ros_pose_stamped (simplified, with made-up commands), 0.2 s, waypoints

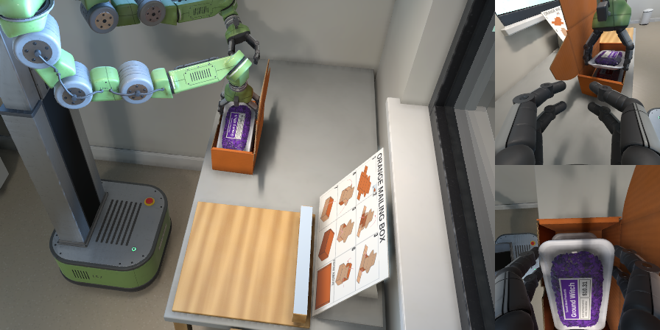R 565 94 902, 1 28 -96, 100 -3 0, 106, tips 19 -63 147, 18 59 147, -18 60 147, -18 -63 147. L 566 288 965, 46 -78 -42, -89 -41 -21, 34, tips 19 25 146, 18 -25 147, -18 -25 147, -18 25 146. Base. Camera 751 -1210 2104, -8 66 -75, 99 13 1
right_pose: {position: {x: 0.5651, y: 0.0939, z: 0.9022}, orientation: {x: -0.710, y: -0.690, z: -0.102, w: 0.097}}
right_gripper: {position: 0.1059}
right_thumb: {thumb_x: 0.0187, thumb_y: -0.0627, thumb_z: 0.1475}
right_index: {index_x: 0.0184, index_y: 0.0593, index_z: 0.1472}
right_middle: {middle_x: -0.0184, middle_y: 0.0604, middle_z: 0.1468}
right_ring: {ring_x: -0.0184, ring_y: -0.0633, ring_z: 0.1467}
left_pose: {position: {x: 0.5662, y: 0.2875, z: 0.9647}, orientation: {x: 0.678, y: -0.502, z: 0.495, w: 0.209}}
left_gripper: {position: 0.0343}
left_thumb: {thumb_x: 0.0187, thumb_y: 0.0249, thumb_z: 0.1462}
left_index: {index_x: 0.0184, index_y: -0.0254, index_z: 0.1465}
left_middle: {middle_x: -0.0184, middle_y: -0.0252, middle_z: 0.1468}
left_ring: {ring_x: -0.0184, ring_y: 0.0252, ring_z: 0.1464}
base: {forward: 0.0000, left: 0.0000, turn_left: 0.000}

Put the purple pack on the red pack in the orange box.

right_pose: {position: {x: 0.5643, y: 0.0936, z: 0.9014}, orientation: {x: -0.711, y: -0.690, z: -0.102, w: 0.096}}
right_gripper: {position: 0.1062}
right_thumb: {thumb_x: 0.0187, thumb_y: -0.0637, thumb_z: 0.1475}
right_index: {index_x: 0.0184, index_y: 0.0603, index_z: 0.1472}
right_middle: {middle_x: -0.0184, middle_y: 0.0615, middle_z: 0.1468}
right_ring: {ring_x: -0.0184, ring_y: -0.0643, ring_z: 0.1467}
left_pose: {position: {x: 0.5662, y: 0.2874, z: 0.9648}, orientation: {x: 0.678, y: -0.502, z: 0.495, w: 0.208}}
left_middle: {middle_x: -0.0184, middle_y: -0.0253, middle_z: 0.1468}
left_ring: {ring_x: -0.0184, ring_y: 0.0253, ring_z: 0.1463}
